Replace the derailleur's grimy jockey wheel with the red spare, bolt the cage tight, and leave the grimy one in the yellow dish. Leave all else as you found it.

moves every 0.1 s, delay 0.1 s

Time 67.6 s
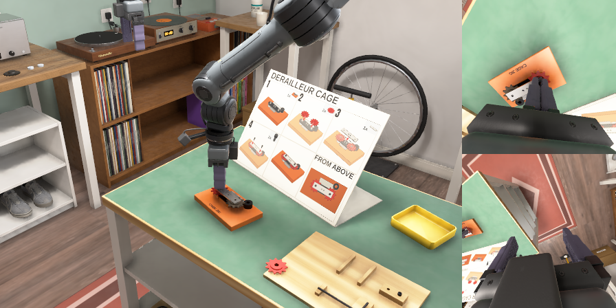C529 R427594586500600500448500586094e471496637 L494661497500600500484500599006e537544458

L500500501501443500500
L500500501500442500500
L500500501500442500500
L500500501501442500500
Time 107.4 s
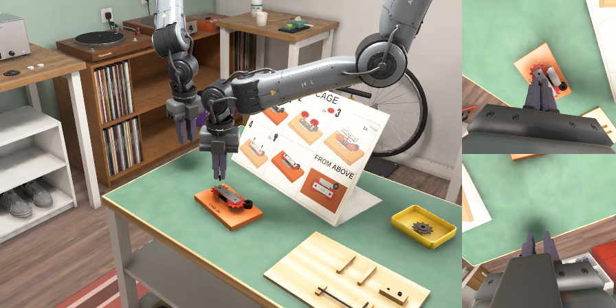C529 R469651540500600500420500440020e459526590 L494653495500600500600500491006e577569474

L500511503500488500500
L500513504500487500500
L499512503500487500500
L500508501500489500500
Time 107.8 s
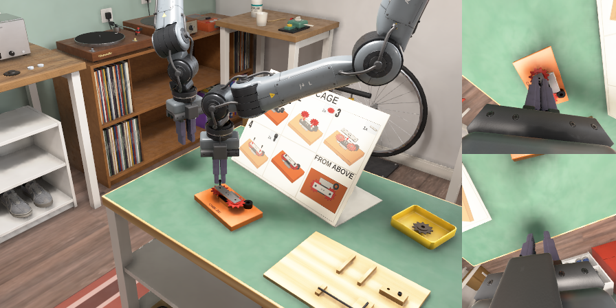C529 R469651540500600500420500440020e459526590 L494658497500600500600500508006e576569476

L500504501500491500500
L500503500500487500500
L500502500500481500500
L501502500500478500500e501500505
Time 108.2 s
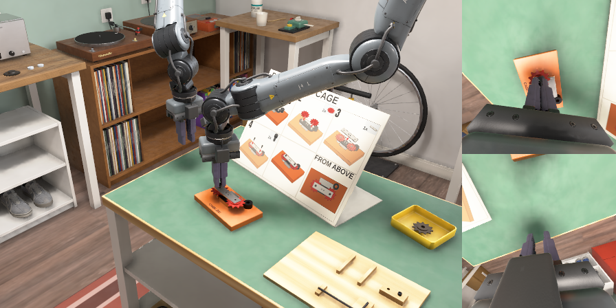C529 R469651540500600500420500440020e459526590 L494660497500600500596500527006e575568479

L501502500500478500500
L500502499500478500500
L500502500500479500500
L501501500499488500500
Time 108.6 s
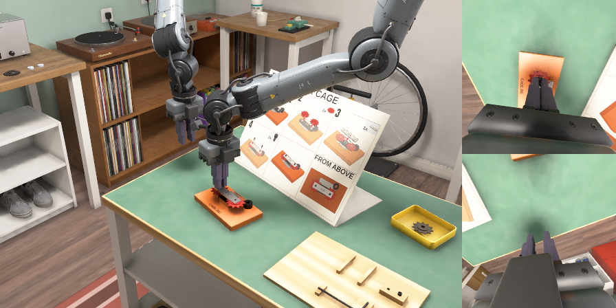C529 R469651540500600500420500440020e459526590 L494661497500600501581500558006e575568482

L501500500499496500500
hold
hold
L500501500500515500500
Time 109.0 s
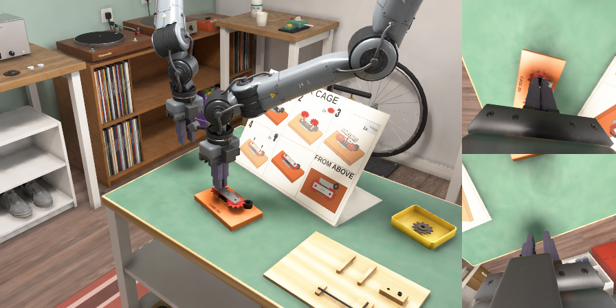C529 R469651540500600500420500440020e459526590 L494661497500600500576500564006e575568483

L500502500500531500500
L499502500500544500500
L499501500500553500500e492498479
L499501500500557500500
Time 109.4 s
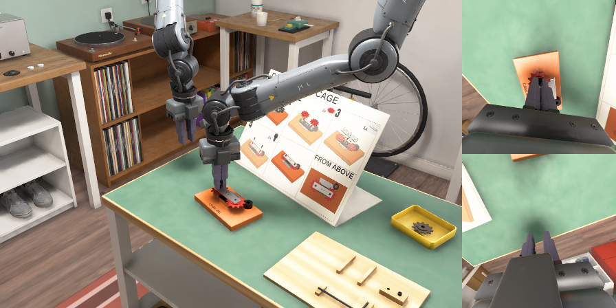C529 R469651540500600500420500440020e459526590 L494661497500600500600500506006e573568476

L499501500500558500500
L499501500500558500500
L499501500500558500500e481492479
L499501500500558500500
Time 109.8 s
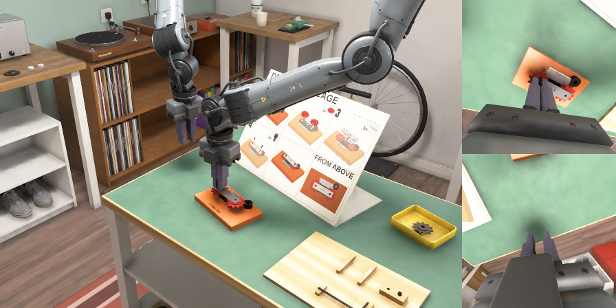C529 R469651540500600500420500440020e459526590 L494661497500600500575500434006e569567470

L499501500500559500500
L499501500500558501500
L499501500500558501500
L499500500500558500500
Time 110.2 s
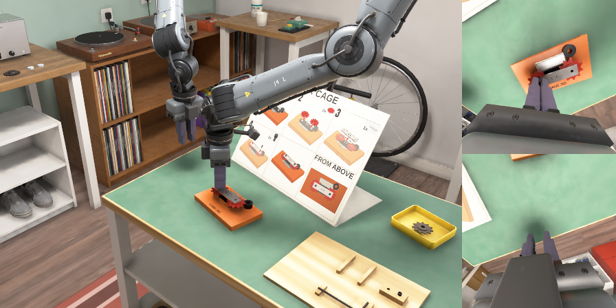C529 R469651540500600500420500440020e459526590 L494661497500600500496500400006e560562463

L499500500500558500500e476484491
L499500500500558501500
L499500500500558501500
L499500500500558500500
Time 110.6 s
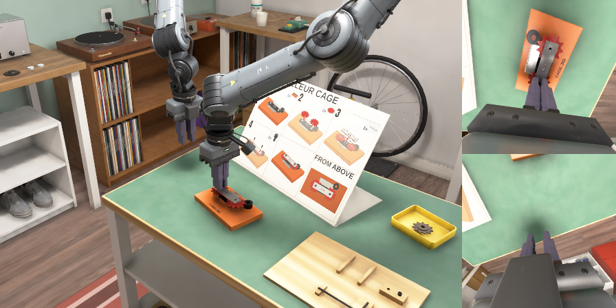C529 R469651540500600500420500440020e459526590 L494661497500600500419500441006e550556459

L499500500499558500500
L499500500500558501500
L500500500500558500500
L500500500500557500500
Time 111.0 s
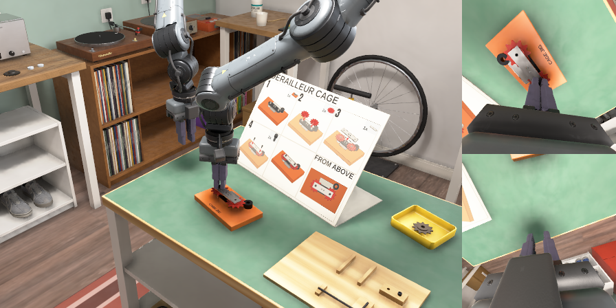C529 R469651540500600500420500440020e459526590 L494661497500600500407500537006e541548458

L500500500500558501500e483484501
L500500500500558501500
L500500500499557500500
L500500500499557500500
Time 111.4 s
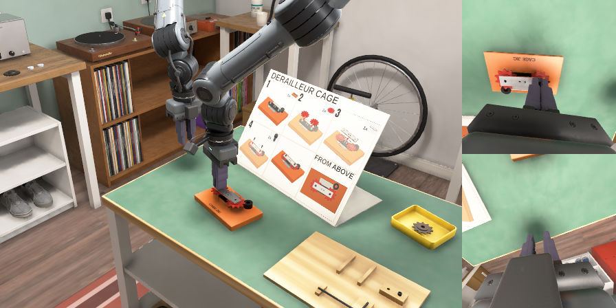C529 R469651540500600500420500440020e459526590 L494661497500600500461500592006e535543458

L500500499500556500510e495494502
L500500499500547500508e501501499
L500500499500533500500
L500500499500505500500
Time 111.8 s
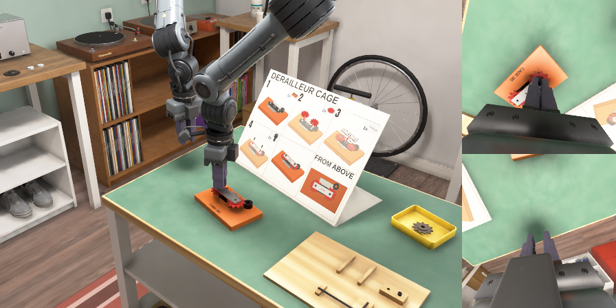C529 R469651540500600500420500440020e459526590 L494661497500600500536500593014e532540460

L499499501500477500500
L500500501500457500500
L500500501500446500500
L500501500500443500500
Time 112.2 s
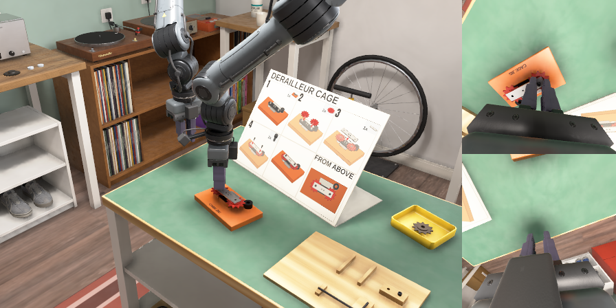C529 R469651540500600500420500440020e459526590 L494661497500600500495500600014e535542459

L500501500500443500500
L501500500500443500500
L500500500500442500500
L500500500500442500500
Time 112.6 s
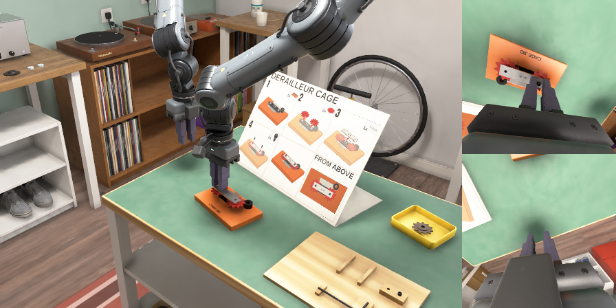C529 R469651540500600500420500440020e459526590 L494661497500600500419500559014e541549458

L500500500500442500500
L500500500500443500500
L500501500500443500500
L500501500500442500500
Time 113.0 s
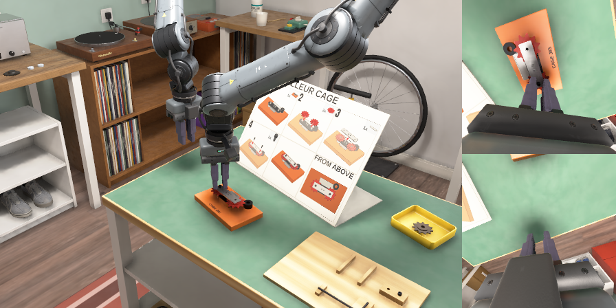C529 R469651540500600500420500440020e459526590 L494661497500600500403500474014e550555458

L500500500500443500500
L500500500500443500500
L500500501500443500500
L500500501500443500500
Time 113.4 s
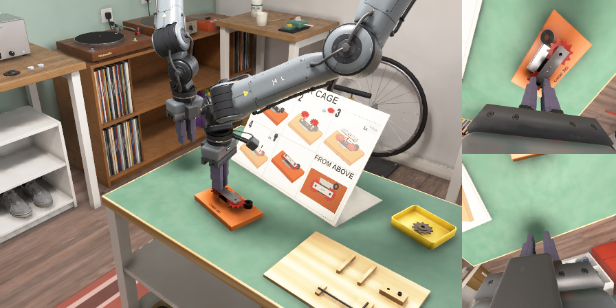C529 R469651540500600500420500440020e459526590 L494661497500600501471501404014e562563464

L499500500499443500500
L500500500499443500500
L500500501500443500500
L500500500500442501500
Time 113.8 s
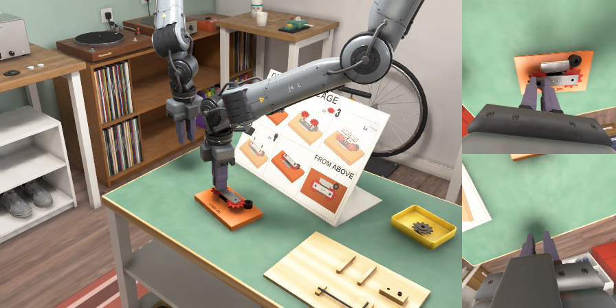C529 R469651540500600500420500440020e459526590 L494661497501600500547500412014e568566470

L499500501499443501486
L499500501499443500500
L499500501500445500500e504500518
L499500500499454501500
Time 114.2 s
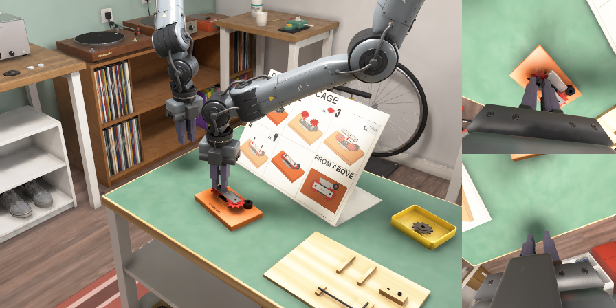C529 R469651540500600500420500440020e459526590 L494661497501600501598499481012e574568479

L500500499499467500500e501500506
L500500500500495500500
L499500500500523500500
L499500500500543501500
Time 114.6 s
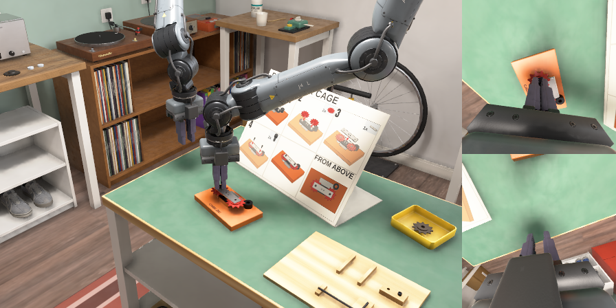C529 R469651540500600500420500440020e459526590 L494661497500600500600500510006e575568482

L499500500500555501500
L499500500500558500500
L500500500500559500500
L500500500500559501500
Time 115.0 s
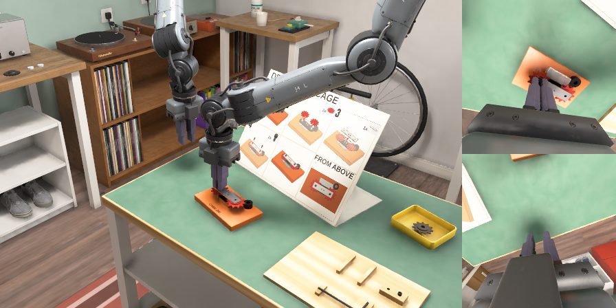C529 R469651540500600500420500440020e459526590 L494661497500600501576500435006e572568475

L500500500500559501500
L499500500499559500500e478490480
L500500500499560500500
L500500500500559500500
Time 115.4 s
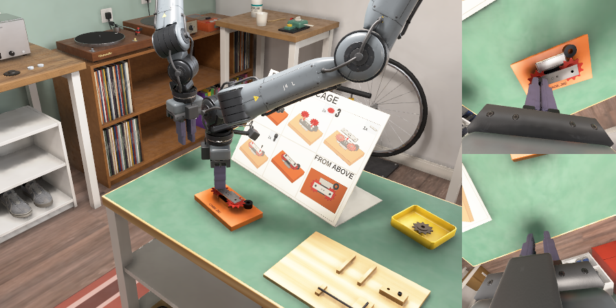C529 R469651540500600500420500440020e459526590 L494661497500600500496500400006e565565466

L500500500500559500500
L500500500500559500500
L500500500500559500500
L500500500500559500500
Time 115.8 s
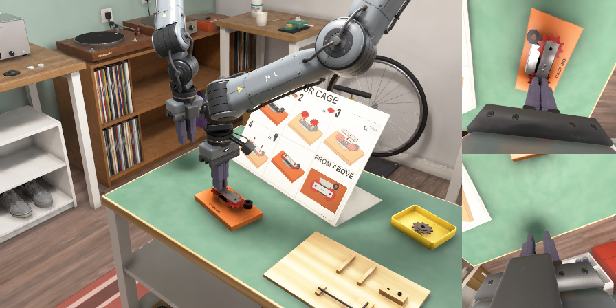C529 R469651540500600500420500440020e459526590 L494661497500600500420500441006e555559461

L500500500500559500500
L500500500500558500500
L499500500500558500500
L499500500500558500500
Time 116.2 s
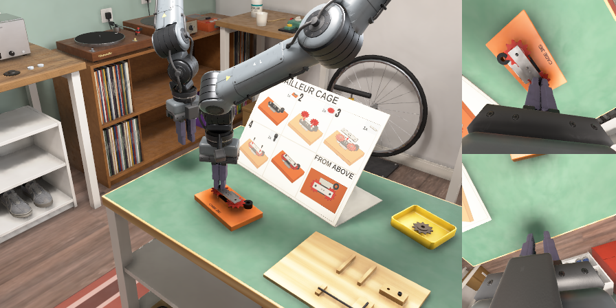C529 R469651540500600500420500440020e459526590 L494662497500600500403500526006e547553458

L499500500500558501500e482483499
L499500500500558501500
L499500500500558500500
L499500500500558500500
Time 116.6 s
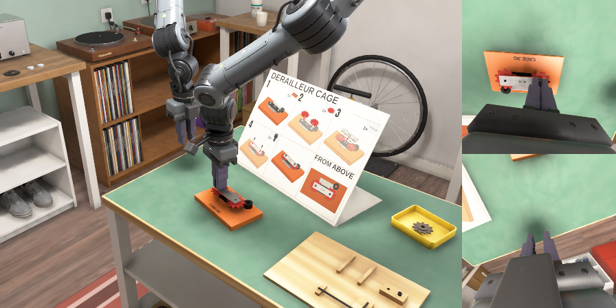C529 R469651540500600500420500440020e459526590 L494662497500600500460500592006e539546458

L499500500500556501510
L499500499500547501508
L499500499500536501500e495495501
L499500499500520500500
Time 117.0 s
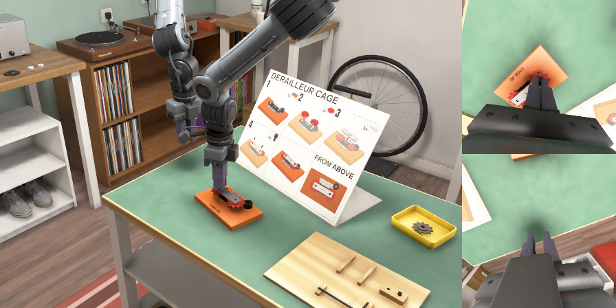C529 R469651540500600500420500440020e459526590 L494662497500600500536499593006e533540460

hold
hold
L501500501
hold
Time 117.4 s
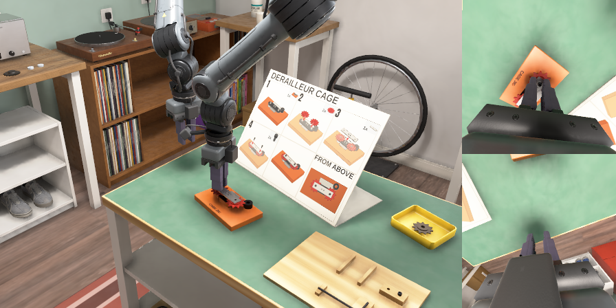C529 R469651540500600500420500440020e459526590 L494662497500600500546499589014e533540460

hold
hold
L500500500500486500500
L500500500500470500500
L500500500500456500500
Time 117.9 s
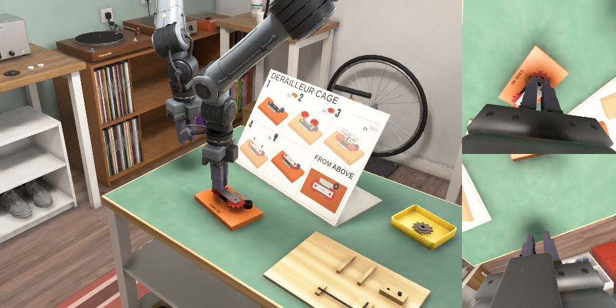C529 R469651540500600500420500440020e459526590 L494662497500600501532499595014e534542459

L500500501500447500500
L500500500499443500500
L500500500499442500500
L500501500500442500500
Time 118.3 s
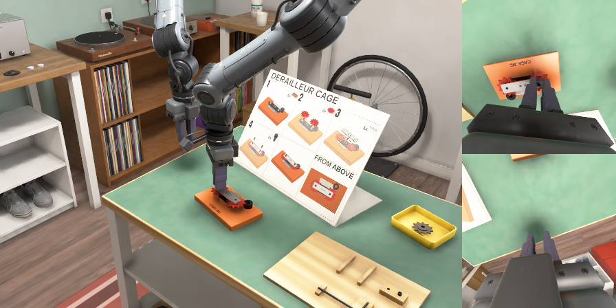C529 R469651540500600500420500440020e459526590 L494661497500600500463500593014e539546458

L500501500500443500500
L500500499500443500500
L500500500500442500500
L500500500500443500500
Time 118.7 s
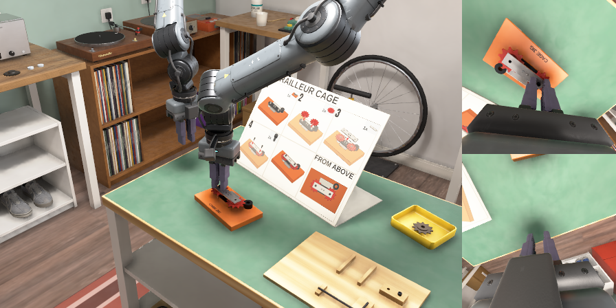C529 R469651540500600500420500440020e459526590 L494661497500600500404500529014e546553458

L500500500500443500500
L500500500500443500500
L500500501500443500500
L500501501499443500500
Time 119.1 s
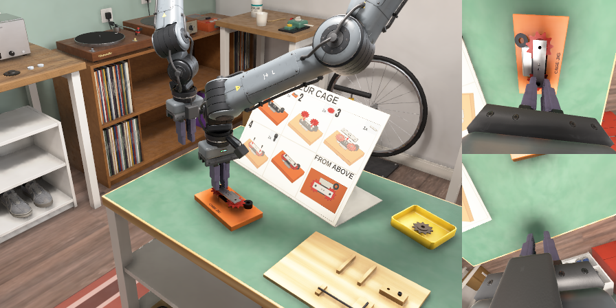C529 R469651540500600500420500440020e459526590 L494661497500600501424501435014e558561462

L500500501499443500500
L500500501500443501500
L500500500500443501500
L500500500500443500500
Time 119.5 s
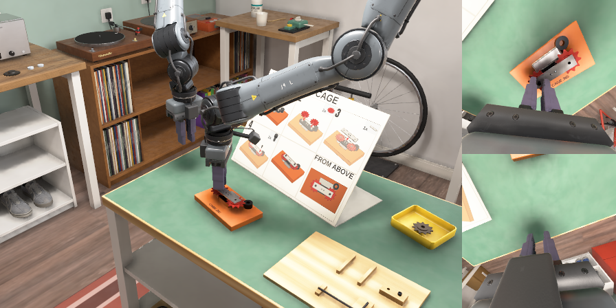C529 R469651540500600500420500440020e459526590 L494661497500600500492500400014e565565467

L499500500500443500500
L499500500499443500500
L500500501499443500500e510503517
L499500501499443501500
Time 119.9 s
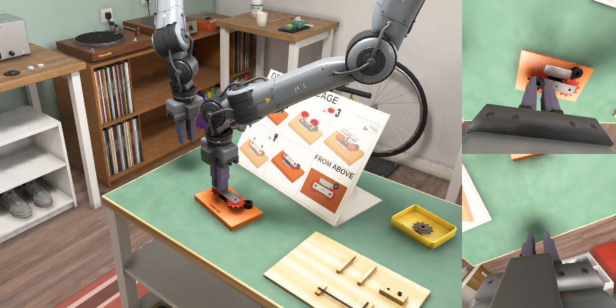C529 R469651540500600500420500440020e459526590 L494662497501600501580500440014e573568477

L499500500499443501486
L500500501500443500500e502500513
L500500501499445500500e500500503
L499499499499453500500e499500499
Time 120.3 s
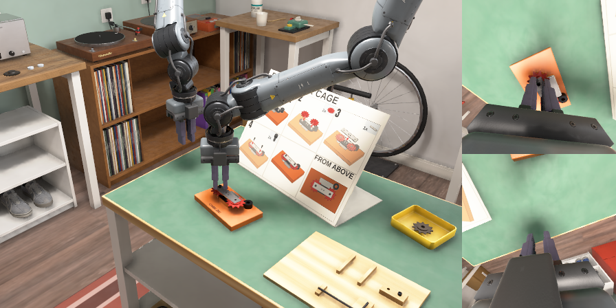C529 R469651540500600500420500440020e459526590 L494662497501600501599499514014e575568483

L499500500500467500500e500500498
L499500500500495500500
L499500500500523500500
L499500500500542501500
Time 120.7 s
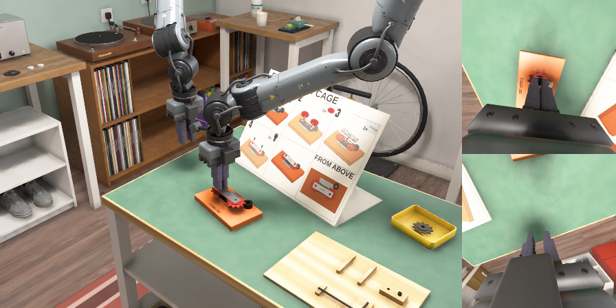C529 R469651540500600500420500440020e459526590 L494662497500600500583500556007e574568482

L499500500500553501500
L499500500500558500500
L499500500500559500500
L499500500500559500500e484494479
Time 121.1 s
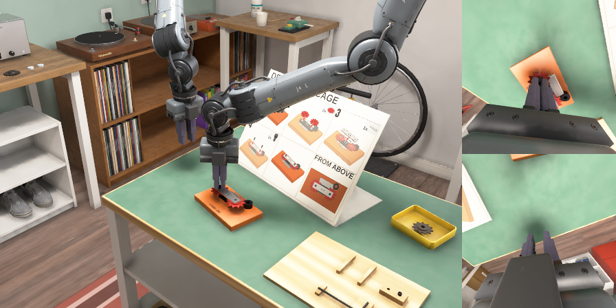C529 R469651540500600500420500440020e459526590 L494662497500600500596500473006e571567473

L499500500500559500500
L499500500500559501500
L499500500500558501500
L499500500500558500500e476486484
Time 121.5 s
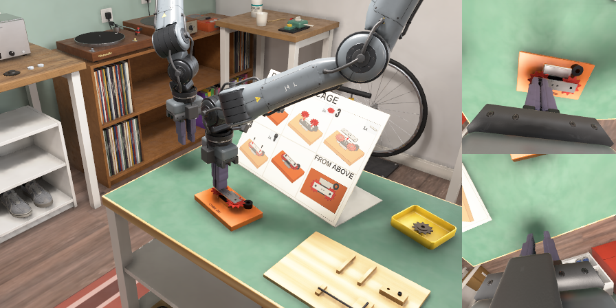C529 R469651540500600500420500440020e459526590 L494662497500600501539501408006e563564465

L499500500500559500500
L499500500500559501500
L499500500500558501500
L499500500500558500500
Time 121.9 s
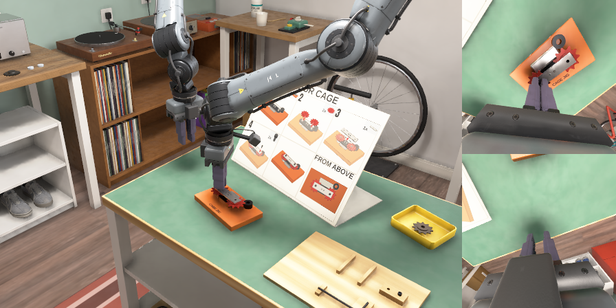C529 R469651540500600500420500440020e459526590 L494662497500600501453501412006e553558460

L499500500499559500500
L499500500500559501500
L499500500500559501500
L499500500500559501500e480484499
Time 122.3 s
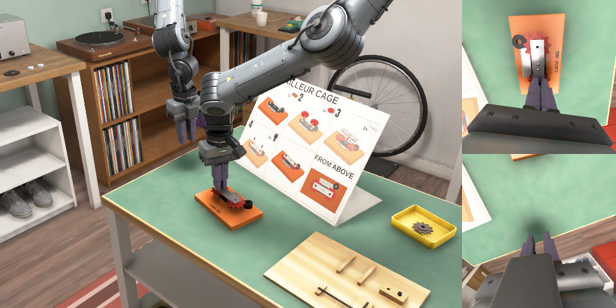C529 R469651540500600500420500440020e459526590 L494662497500600500404500471006e547553458

L499500500500559500500
L499500500500558500500
L499500500500558501500
L499500500500558501500
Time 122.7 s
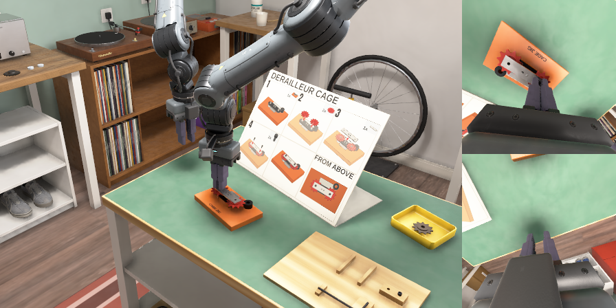C529 R469651540500600500420500440020e459526590 L494662497501600501417500556006e539546458

L499500500500557501510
L500500499500548501508
L500500499500534500500e495494502
L499500499499506500500
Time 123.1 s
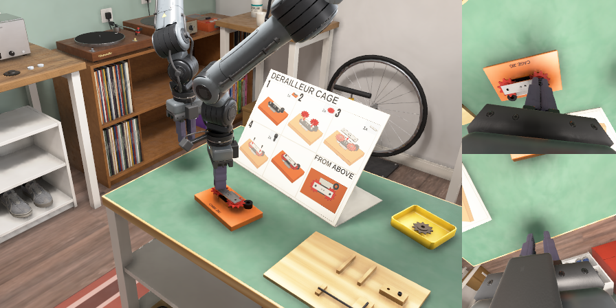C529 R469651540500600500420500440020e459526590 L494662497500600501492499600010e533540460

L499500501500477500500
L500500501500457500500
L501500500500447500500
L501500500500443500500
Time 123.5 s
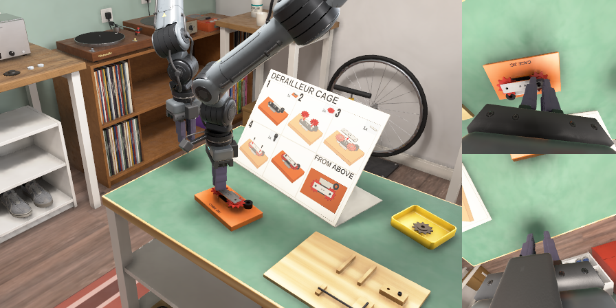C529 R469651540500600500420500440020e459526590 L494662497500600500463500593014e536543459

L500500500500442500500
L500501500499442500500
L500501500500443500500
L500500500500443500500
